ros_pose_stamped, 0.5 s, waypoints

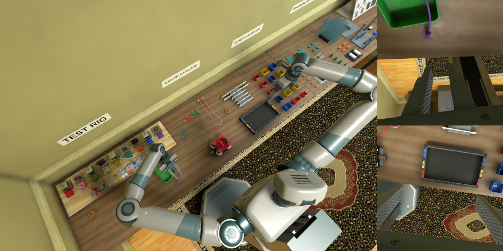R 438 -460 403, 0 0 -100, 0 -100 0, 128. L 439 264 132, -56 -9 -82, 16 -99 0, 27. Base. Camera 245 324 1353, 32 -24 -92, -59 -81 0
right_pose: {position: {x: 0.4384, y: -0.4596, z: 0.4030}, orientation: {x: -1.000, y: -0.001, z: 0.002, w: 0.000}}
right_gripper: {position: 0.1280}
left_pose: {position: {x: 0.4394, y: 0.2638, z: 0.1322}, orientation: {x: 0.951, y: 0.078, z: -0.297, w: 0.025}}
left_gripper: {position: 0.0269}
base: {forward: 0.0000, left: 0.0000, turn_left: 0.000}

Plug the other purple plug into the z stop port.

right_pose: {position: {x: 0.4384, y: -0.4596, z: 0.4029}, orientation: {x: -1.000, y: -0.001, z: 0.002, w: 0.000}}
left_pose: {position: {x: 0.4286, y: 0.2728, z: 0.0637}, orientation: {x: 0.971, y: -0.110, z: -0.212, w: -0.022}}
base: {forward: 0.0000, left: -0.0001, turn_left: 0.000}
